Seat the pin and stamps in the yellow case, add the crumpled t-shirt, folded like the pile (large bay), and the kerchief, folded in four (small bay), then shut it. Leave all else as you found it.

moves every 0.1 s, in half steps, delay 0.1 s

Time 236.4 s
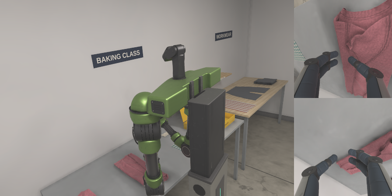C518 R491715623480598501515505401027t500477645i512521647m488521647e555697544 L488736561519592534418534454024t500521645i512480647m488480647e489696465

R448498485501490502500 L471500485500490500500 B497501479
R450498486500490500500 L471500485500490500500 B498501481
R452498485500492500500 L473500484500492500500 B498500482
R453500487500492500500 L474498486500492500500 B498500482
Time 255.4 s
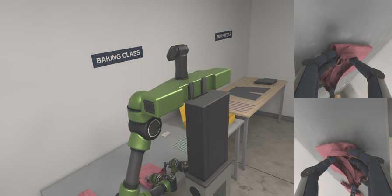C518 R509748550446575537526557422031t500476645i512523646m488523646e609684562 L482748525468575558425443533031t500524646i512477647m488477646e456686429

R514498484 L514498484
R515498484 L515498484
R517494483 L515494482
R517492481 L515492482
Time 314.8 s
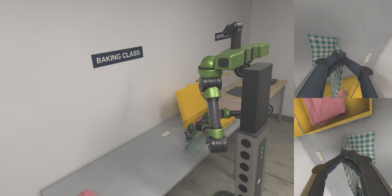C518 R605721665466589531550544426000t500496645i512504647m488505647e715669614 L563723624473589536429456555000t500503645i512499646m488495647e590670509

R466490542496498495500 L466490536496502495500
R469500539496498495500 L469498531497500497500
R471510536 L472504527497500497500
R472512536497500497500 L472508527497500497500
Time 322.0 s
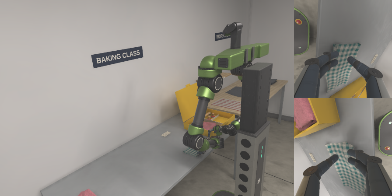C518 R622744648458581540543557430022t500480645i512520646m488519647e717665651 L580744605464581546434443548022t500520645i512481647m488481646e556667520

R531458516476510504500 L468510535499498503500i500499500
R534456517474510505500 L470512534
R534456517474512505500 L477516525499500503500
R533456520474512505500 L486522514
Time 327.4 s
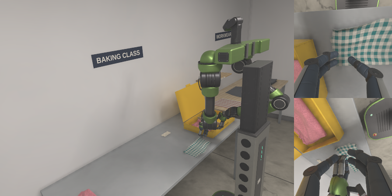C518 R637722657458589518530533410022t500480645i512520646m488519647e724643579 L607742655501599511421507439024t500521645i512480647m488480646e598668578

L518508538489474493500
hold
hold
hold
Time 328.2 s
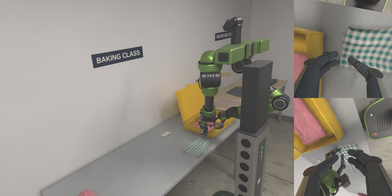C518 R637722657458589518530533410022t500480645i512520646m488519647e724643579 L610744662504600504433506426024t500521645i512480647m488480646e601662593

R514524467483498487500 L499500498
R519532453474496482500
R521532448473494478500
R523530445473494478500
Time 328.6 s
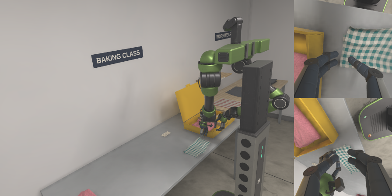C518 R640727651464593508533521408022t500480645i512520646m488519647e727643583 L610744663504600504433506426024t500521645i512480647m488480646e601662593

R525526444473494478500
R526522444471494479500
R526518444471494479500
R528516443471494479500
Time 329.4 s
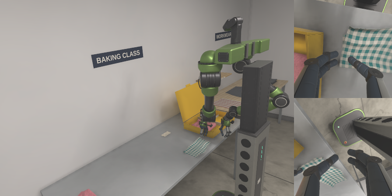C518 R649734634487597477540484410022t500480645i512520646m488519647e732643591 L610744662504600504433506426024t500521645i512480647m488480646e600662593

hold
hold
hold
R499500496
hold
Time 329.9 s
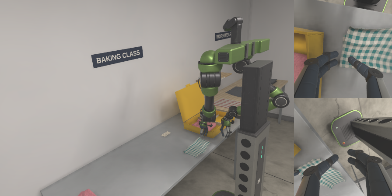C518 R649733633488597477540483410022t500480645i512520646m488519647e732643591 L610744663504600504433506426024t500521645i512480647m488480646e600662593

R499500496
hold
hold
hold
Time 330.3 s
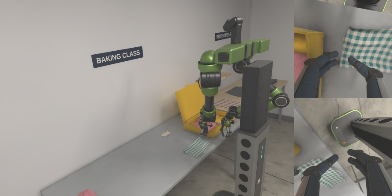C518 R649734633488597477540483410022t500480645i512520646m488519647e732643592 L610744663504600504433506426024t500521645i512480647m488480646e601662593

L499510496500502500500
L501522496499502503500
L501530496495504504500
L501532496495504504500
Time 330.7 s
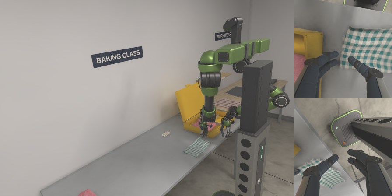C518 R649734633488597477540483410022t500480645i512520646m488519647e732643593 L610746662503600504433505426024t500521645i512480647m488480646e601661595

L501532496495504504500
L500532494496504506500
L498524494
L498518494
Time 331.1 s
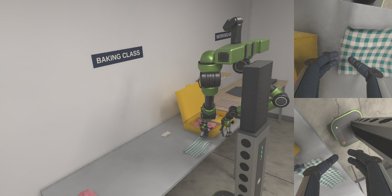C518 R649734633488597477540483410022t500480645i512520646m488519647e733643593 L610752662500600500431500428024t500521645i512480647m488480646e603658600

L499514498
L499512498
L499508498
hold
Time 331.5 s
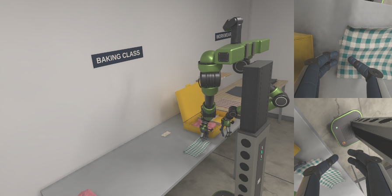C518 R649734633488597477540483410022t500480645i512520646m488519647e733643593 L610755661500600500430500428024t500521645i512480647m488480646e604656601

hold
hold
L499502496t500496500i500505500m500505500
L497502497
L496502495t500496500i500505500
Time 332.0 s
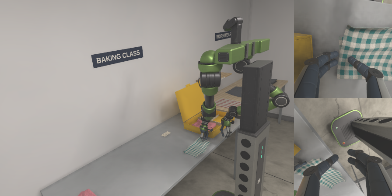C518 R649734633488597477540483410022t500480645i512520646m488519647e733643593 L610755661499600500430500428020t500519645i512482647m488482646e604656601

L496500495t500496500i500505500m500505500
L495500493t500496500i500505500m500505500
L495500493t500496500i500505500m500505500
L495502493t500496500i500505500m500505500
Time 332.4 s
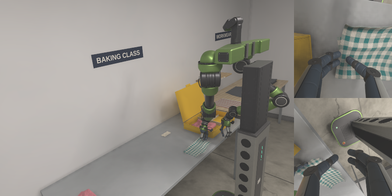C518 R649734633488597477540483410022t500480645i512520646m488519647e733643593 L610755661499600500430500428011t500515645i512487647m488487647e603657601

L495502493t500496501i500505500m500505500
L496500495t500496501i500506500m500505500
Lt500496500i500506500m500505500
Lt500499500i500507499m500506500
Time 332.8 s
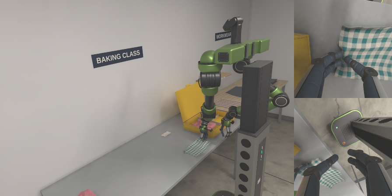C518 R649734633488597477540483410022t500480645i512520646m488519647e733643593 L609755660499600500430500428003t500511646i512491648m488491647e603658599

Li500508498m500507499
Lm500508499
Lt500489495i500509495m500508496
Lt500480490i500515492m500514492
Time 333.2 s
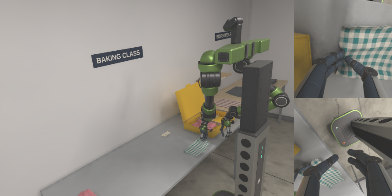C518 R649734633488597477540483410022t500480645i512520646m488519647e733643593 L609755660499600500430500428001t500513647i512495648m488495648e603658599

Lt500473486i500520489m500519489
L499504496
Lm500518490
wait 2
L496496495501500497500
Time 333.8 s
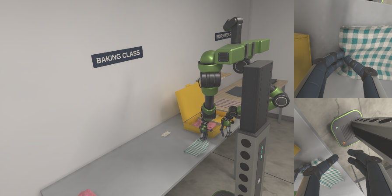C518 R649734633488597477540483410022t500480645i512520646m488519647e733643593 L609755660500600500430500428000t500511645i512495647m488495647e603658599

L492488490502498495500
L490482489504498494500t500476487
L490478489506498494500
L491476488506500494500
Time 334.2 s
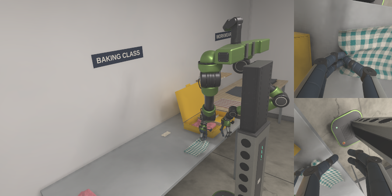C518 R649734633488597477540483410022t500480645i512520646m488519647e733643593 L608752659503600502431504428000t500508645i512497646m488496646e600662593

L493478488506500494500
L495484491
hold
hold
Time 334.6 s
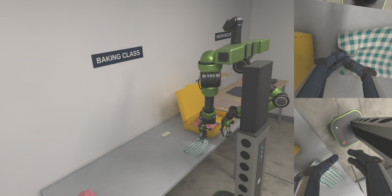C518 R649734633488597477540483410022t500480645i512520646m488519647e732643592 L607749658505600505431507428000t500508645i512497646m488496646e598664588

hold
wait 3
L497498497
hold
hold
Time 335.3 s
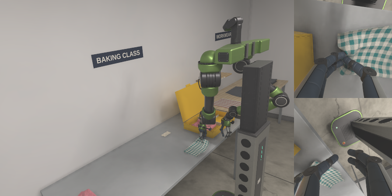C518 R649734633488597477540483410022t500480645i512520646m488519647e732643593 L607749657505600505431507428000t500508645i512497646m488496646e598664588

hold
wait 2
L492482490507498495500
L482464481512498491500
L475454471515498488500
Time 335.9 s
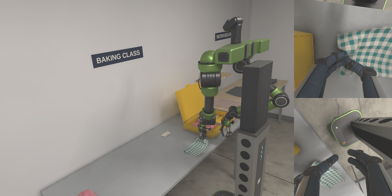C518 R649734633488596477540483410022t500480645i512520646m488519647e732643593 L606747657507599508432511427000t500508645i512497646m488496646e597666583

L471452466516500486500
L468452465516500486500
L468454465516500486500
L466456464516500486500
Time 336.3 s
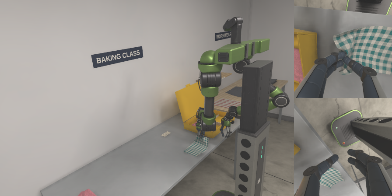C518 R649734633488597477540483410022t500480645i512520646m488519647e732643592 L601738651516597518434524429000t500508645i512498646m488496646e593670569

L464462460514500486500
L463466458514500486500
L461472457515500488500
L458478456515500488500
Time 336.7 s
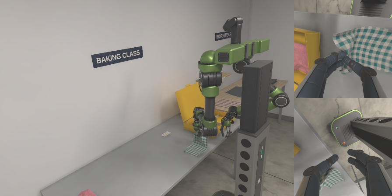C518 R649734633488597477540483410022t500480645i512520646m488519647e732643592 L595733645523594525436534431000t500508645i512498646m488496646e591672559

L457486452515500488500
L457494452515500488500
L457502452514500486500
L456510454513500489500
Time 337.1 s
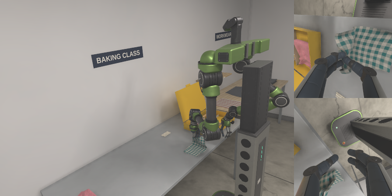C518 R649734633488597477540483410022t500480645i512520646m488519647e732643592 L587730636531589534439546435000t500508645i512498646m488496646e591672543

L458516454513500489500
L458524456513500489500
L462530459513500489500
L463536462512500491500
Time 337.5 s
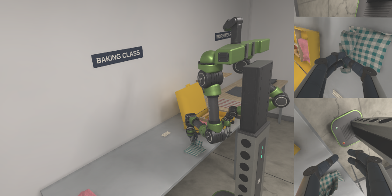C518 R649734633488597477540483410022t500480645i512520646m488519647e732643592 L580734629537583541443556440000t500508645i512498646m488496646e595671535

L467540463510500492500
L469542469508500493500
L475542473508500493500
L483530483
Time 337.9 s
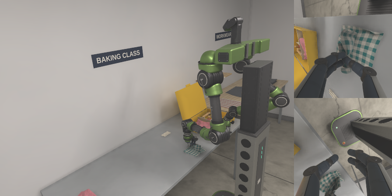C518 R649734633488597477540483410022t500480645i512520646m488519647e732643593 L575740624541579545445561443000t500508645i512498646m488496646e599670533

L492516490
hold
hold
hold
hold
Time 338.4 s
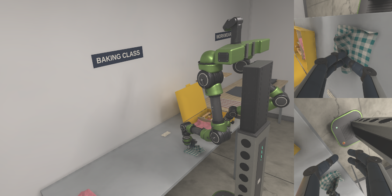C518 R649734633488597477540483410022t500480645i512520646m488519647e732643593 L574743622542578547446563444000t500508645i512498646m488496646e601670532

hold
hold
L499500503
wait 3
L493510492505500496500
